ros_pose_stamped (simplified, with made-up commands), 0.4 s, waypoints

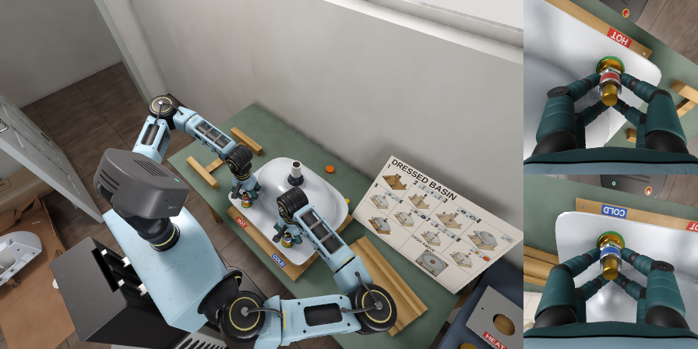R 359 -106 157, 0 0 -100, -17 99 0, 22, tips 18 -19 131, 19 19 131, -19 8 127, -19 -7 128. L 358 121 156, 0 0 -100, -44 90 -1, 21, tips 19 18 130, 19 -19 131, -19 -6 126, -19 8 127. Base. Camera 86 -344 1013, 35 47 -81, 73 -68 -7
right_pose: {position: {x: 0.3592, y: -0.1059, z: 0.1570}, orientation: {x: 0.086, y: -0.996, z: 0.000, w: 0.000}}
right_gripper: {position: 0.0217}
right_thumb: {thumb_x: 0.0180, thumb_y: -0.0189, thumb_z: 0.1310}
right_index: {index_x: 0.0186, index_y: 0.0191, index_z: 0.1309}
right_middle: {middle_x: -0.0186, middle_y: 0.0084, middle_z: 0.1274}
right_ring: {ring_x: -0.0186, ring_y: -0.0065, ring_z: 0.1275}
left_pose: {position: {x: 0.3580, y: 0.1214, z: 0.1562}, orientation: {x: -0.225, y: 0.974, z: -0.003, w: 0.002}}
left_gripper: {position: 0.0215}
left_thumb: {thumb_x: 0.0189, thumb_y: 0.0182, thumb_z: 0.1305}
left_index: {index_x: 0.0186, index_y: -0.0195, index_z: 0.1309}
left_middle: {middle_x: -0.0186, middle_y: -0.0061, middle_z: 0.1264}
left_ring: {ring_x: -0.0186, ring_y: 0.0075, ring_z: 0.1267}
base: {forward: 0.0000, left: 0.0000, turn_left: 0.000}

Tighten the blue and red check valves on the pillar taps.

right_pose: {position: {x: 0.3593, y: -0.1055, z: 0.1576}, orientation: {x: 0.100, y: -0.995, z: 0.000, w: 0.001}}
right_gripper: {position: 0.0294}
right_thumb: {thumb_x: 0.0179, thumb_y: -0.0237, thumb_z: 0.1315}
right_index: {index_x: 0.0186, index_y: 0.0238, index_z: 0.1310}
right_middle: {middle_x: -0.0186, middle_y: 0.0137, middle_z: 0.1278}
right_ring: {ring_x: -0.0186, ring_y: -0.0119, ring_z: 0.1277}
left_pose: {position: {x: 0.3576, y: 0.1212, z: 0.1558}, orientation: {x: -0.239, y: 0.971, z: -0.002, w: 0.001}}
left_gripper: {position: 0.0291}
left_thumb: {thumb_x: 0.0190, thumb_y: 0.0229, thumb_z: 0.1306}
left_index: {index_x: 0.0186, index_y: -0.0243, index_z: 0.1310}
left_middle: {middle_x: -0.0186, middle_y: -0.0107, middle_z: 0.1264}
left_ring: {ring_x: -0.0186, ring_y: 0.0125, ring_z: 0.1267}
